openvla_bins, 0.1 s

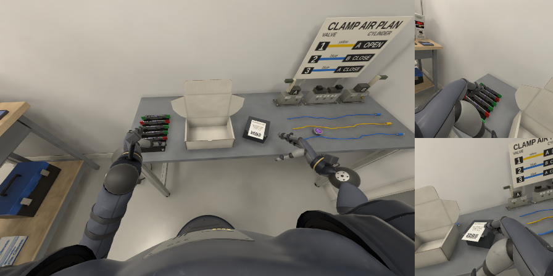R 314 37 602, -73 3 68, 33 -86 39, 96, tips 15 -12 123, 21 106 124, 4 106 125, -13 107 122, -28 104 102. L -215 -6 535, 39 -21 90, 84 49 -24, 96, tips 15 12 123, 21 -106 124, 4 -106 125, -13 -107 122, -28 -104 102. Camera 1492, 0 -58 -81

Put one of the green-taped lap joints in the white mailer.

128 133 135 128 128 128 255 128 128 128 128 128 128 128 128 128 128 128 128 128 128 128 128 134 136 128 128 128 255 128 128 128 128 128 128 128 128 128 128 128 128 128 128 128
